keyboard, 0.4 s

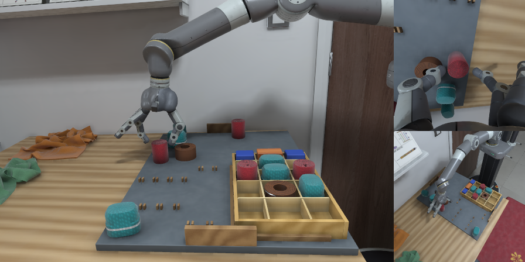R -144 324 923, -13 99 7, -99 -13 8, 63, tips 0 -44 175, 30 124 157, 0 42 178, -30 125 157. Camera 423, -2 31 95, 100 6 0

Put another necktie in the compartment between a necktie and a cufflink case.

> f9 x22 thumb 0 12 0 middle 0 -13 0
